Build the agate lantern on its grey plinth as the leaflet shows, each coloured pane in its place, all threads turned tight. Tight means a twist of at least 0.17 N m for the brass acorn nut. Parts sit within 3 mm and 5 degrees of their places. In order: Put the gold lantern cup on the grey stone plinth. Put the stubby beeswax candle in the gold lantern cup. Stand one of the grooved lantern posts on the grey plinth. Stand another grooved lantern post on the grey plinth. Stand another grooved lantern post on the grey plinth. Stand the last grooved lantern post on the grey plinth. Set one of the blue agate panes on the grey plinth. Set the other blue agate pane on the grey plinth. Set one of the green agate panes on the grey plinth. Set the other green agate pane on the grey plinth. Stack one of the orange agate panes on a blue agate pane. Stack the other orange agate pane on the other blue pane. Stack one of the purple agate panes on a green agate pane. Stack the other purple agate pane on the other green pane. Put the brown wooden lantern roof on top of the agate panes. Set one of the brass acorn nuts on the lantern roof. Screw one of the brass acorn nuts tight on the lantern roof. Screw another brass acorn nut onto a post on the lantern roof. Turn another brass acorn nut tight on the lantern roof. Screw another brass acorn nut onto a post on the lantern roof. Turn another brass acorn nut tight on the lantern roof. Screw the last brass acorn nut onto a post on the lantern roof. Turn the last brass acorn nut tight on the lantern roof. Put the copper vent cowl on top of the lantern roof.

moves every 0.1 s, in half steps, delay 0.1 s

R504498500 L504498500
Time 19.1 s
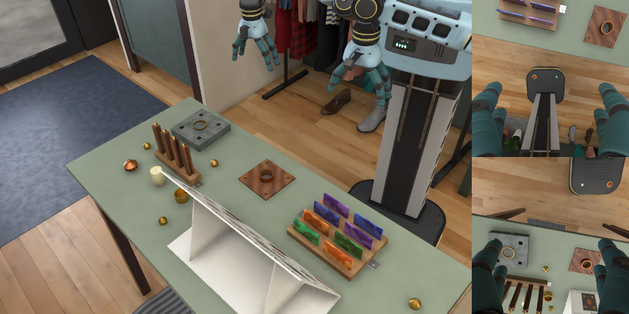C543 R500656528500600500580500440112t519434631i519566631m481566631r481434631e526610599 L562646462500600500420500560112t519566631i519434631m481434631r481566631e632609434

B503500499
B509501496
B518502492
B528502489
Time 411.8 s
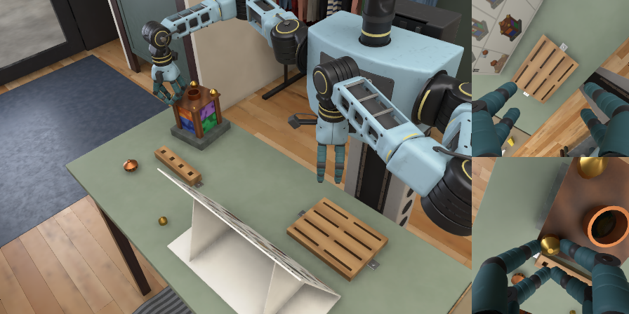C543 R430684524500600498596500471018t518483630i519517631m481506627r481495627e497625563 L538662416500600500517500599079t519548631i519452631m481452631r481548631e574619350

hold
hold
R500496502500528502500
R496496504500556502500
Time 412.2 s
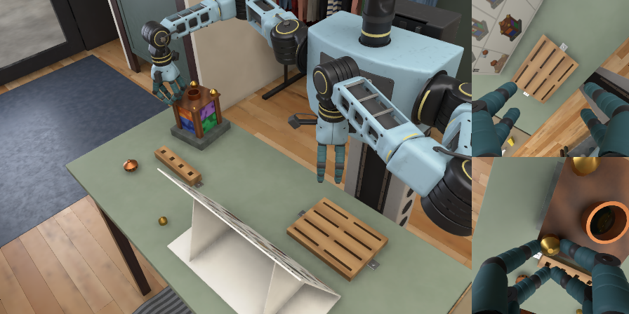C543 R430684525500600498594499466018t518483630i519517631m481506627r481495627e497624563 L538662416500600500517500599079t519548631i519452631m481452631r481548631e574619350

R493496505500568500500
R494498503500564500500
R496498504500550500500
R498496502500534500500
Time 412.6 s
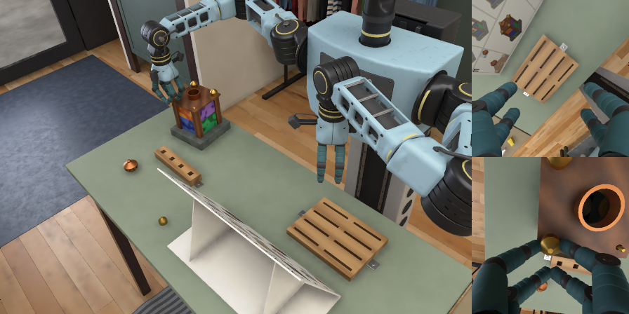C543 R429684525499600498580500439018t518483630i519517631m481506627r481495627e497624563 L538662416500600500517500599079t519548631i519452631m481452631r481548631e574619350

R500496502502520500500
hold
hold
hold
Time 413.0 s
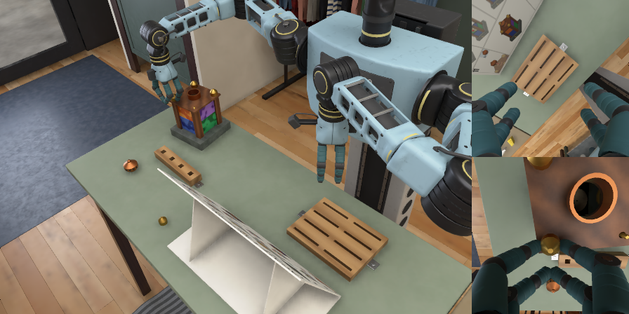C543 R428684526499600499569500428018t518483630i519517631m481506627r481495627e496623563 L538662416500600500517500599079t519548631i519452631m481452631r481548631e574619350

hold
R502496502500528502500e498508500
R499496506500556502500
R497498508500568500500
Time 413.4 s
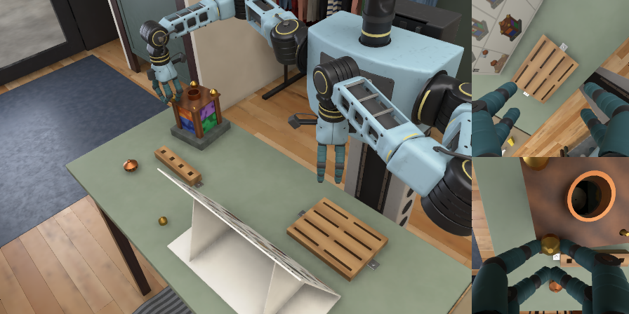C543 R428684526499600499564500423018t518483630i519517631m481506627r481495627e496624563 L538662416500600500517500599079t519548631i519452631m481452631r481548631e574619350

R499498508500564500500
R499496506500550500500
R502496504500536500500
hold
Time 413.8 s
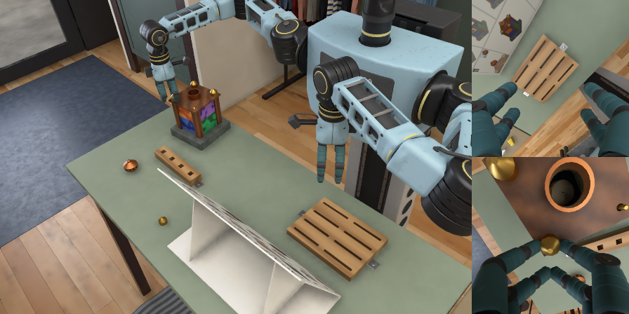C543 R427684527499600499535500406018t518483631i519517631m481506627r481495627e496624563 L538662416500600500517500599079t519548631i519452631m481452631r481548631e574619350

hold
hold
hold
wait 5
R502494504500530500500
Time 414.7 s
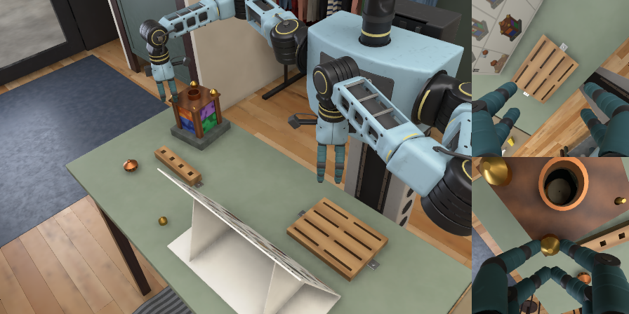C543 R427684527499600499529500404018t518483631i519517631m481506627r481495627e496624563 L538662416500600500517500599079t519548631i519452631m481452631r481548631e574619350

R501494508500556500500
R503496510500570500500
R503496510502564500500e500500500
R503496508502550500500e498506500
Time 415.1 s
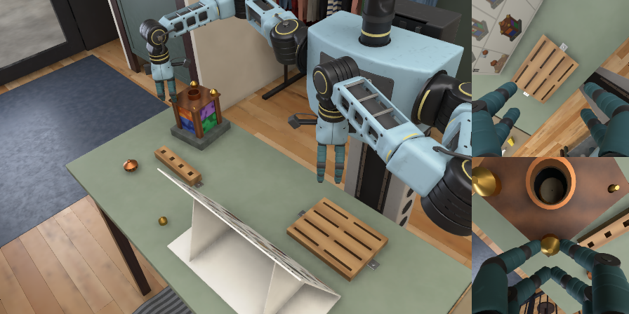C543 R427684528499600499507499400018t518483631i519517631m481506627r481495627e497623563 L538662416500600500517500599079t519548631i519452631m481452631r481548631e574619350

R503496506500536500500e500502500
hold
R504496502500510500500
hold
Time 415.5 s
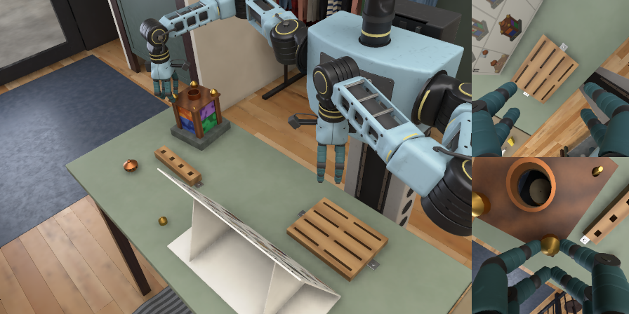C543 R427684530498600500483500401018t518483631i519517631m481506627r481495627e497623563 L538662416500600500517500599079t519548631i519452631m481452631r481548631e574619350

hold
hold
Rt501517493i499473487m500487493r500513493
Rt501523489i499464479m500478486r500522486
R504496500500504500500t501524488i499463478m500477485r500523485
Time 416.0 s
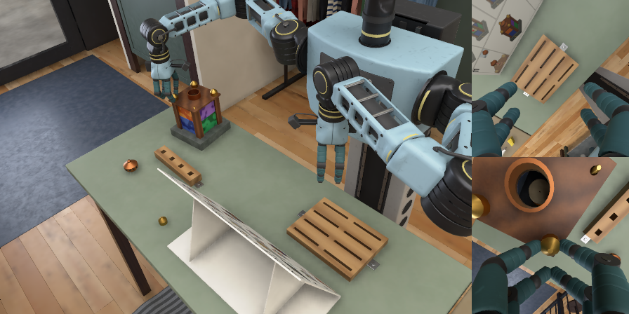C543 R427684530498600500482500402018t518483631i519517631m481506627r481495627e497623563 L538662416500600500517500599079t519548631i519452631m481452631r481548631e574619350

R504496502500522500500t500525488m500476485
R506496505500544500500
R505494507502552500500
R505494507502550500500
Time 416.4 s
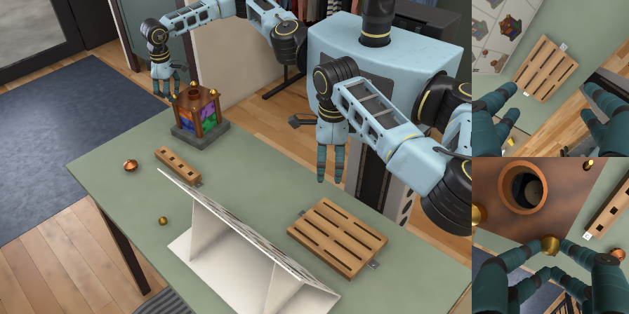C543 R427684530498600500469499405017t518483630i519516631m481505627r481495627e497623563 L538662416500600500517500599079t519548631i519452631m481452631r481548631e574619350

R506494505502538500500
R506494503500528500500i499463477r500523484e498506500
hold
hold
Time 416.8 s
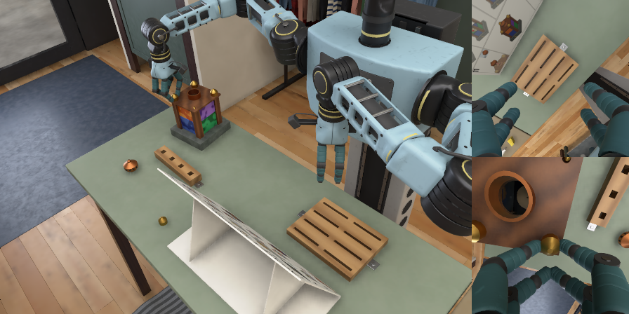C543 R428684531498600501450500413017t518483630i519516631m481505627r481495627e498623563 L538662416500600500517500599079t519548631i519452631m481452631r481548631e574619350

hold
hold
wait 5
R506494501500520500500
R508494505500538500500
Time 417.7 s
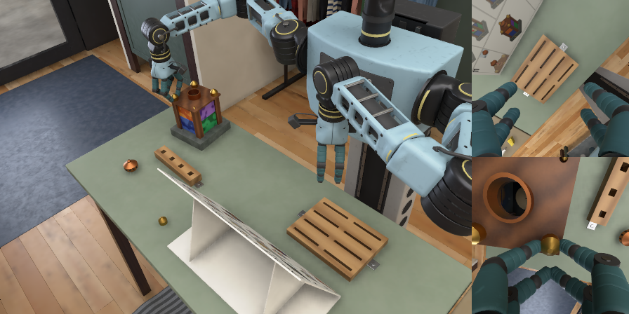C543 R428684531498600501449500414017t518483630i519516631m481505627r481495627e498623563 L538662416500600500517500599079t519548631i519452631m481452631r481548631e574619350

R508494505500546500500
R508494505500544500500
R506494503500534500500
R506494503500524500500
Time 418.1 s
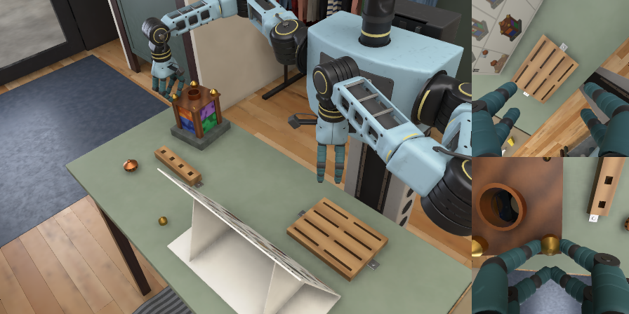C543 R428684532498600501432500427017t518483630i519516631m481505627r481495627e499623564 L538662416500600500517500599079t519548631i519452631m481452631r481548631e574619350

R504494500500514500500
hold
hold
hold
